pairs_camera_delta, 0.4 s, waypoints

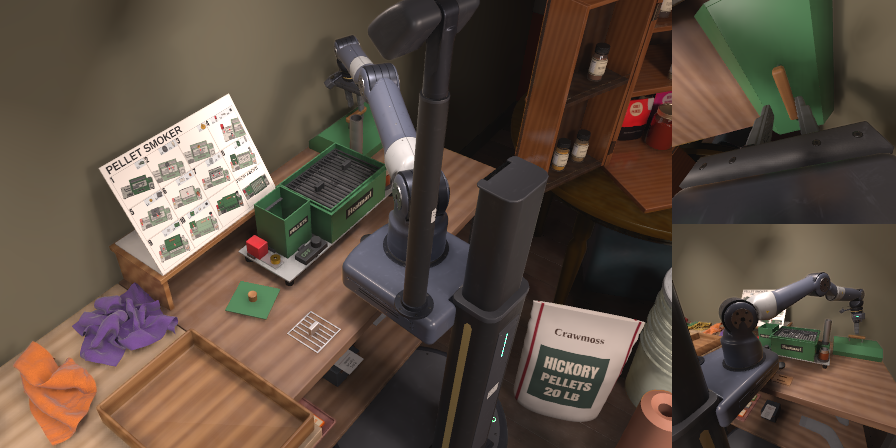R 66 -397 2145, 14 63 76, -77 -41 49, 34. Base. Camera 1278, -1 -75 -66

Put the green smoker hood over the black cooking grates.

position x=+1 y=+1 z=+15 rotation rx=+0.7 ry=-0.8 rz=-0.9 | base forward=+0 left=+0 turn_left=+0.0
